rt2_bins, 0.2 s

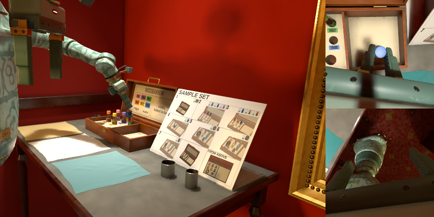R 352 -213 1159, 0 0 -100, 0 -100 0, 110. L 424 492 981, 46 20 -86, 41 -91 0, 20. Base. Camera 557 -681 1200, 2 98 -19, 100 -1 5

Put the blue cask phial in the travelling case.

0 128 128 128 128 128 128 0 117 163 127 127 128 152 228 128 128 128
